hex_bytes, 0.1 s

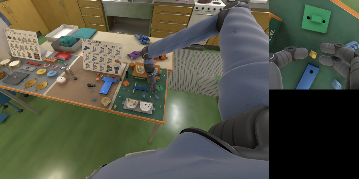R 159 774 609, 21 98 -5, 17 -9 -98, 25, tips 0 -25 159, 15 23 160, -15 23 160. Base. Head -20 52. Camera 788, 0 79 61, 100 0 0

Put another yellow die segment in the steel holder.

7FD7FA80D7F27FF7FDD5C800800800800800800800800800800800800800800
